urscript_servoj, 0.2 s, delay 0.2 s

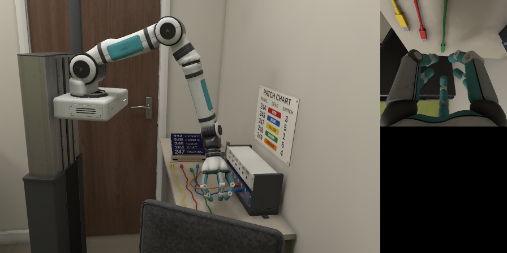R joints 5 58 102 104 -29 -77, 592 -169 104, 14 -49 -86, 77 -49 41, 46, tips 0 -31 147, 29 -10 147, 18 25 146, -18 25 147, -29 -10 146. Torso joints 868. Base. Camera 500 -1167 651, -2 96 -27, 100 4 5
servoj([0.0944, 1.0165, 1.7740, 1.8149, -0.5094, -1.3512])
rq_move(181)
set_thumb([0.000, -0.031, 0.147])
set_index([0.029, -0.010, 0.147])
set_middle([0.018, 0.025, 0.146])
set_ring([-0.018, 0.025, 0.147])
set_little([-0.029, -0.010, 0.146])
set_torso([0.868])
set_base([0.000, 0.000, 0.0000])

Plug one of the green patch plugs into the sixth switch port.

servoj([0.1152, 1.0650, 1.7264, 1.8431, -0.5066, -1.3523])
set_thumb([0.000, -0.031, 0.146])
set_middle([0.017, 0.024, 0.146])
set_ring([-0.019, 0.025, 0.147])
set_base([0.000, 0.000, -0.0001])
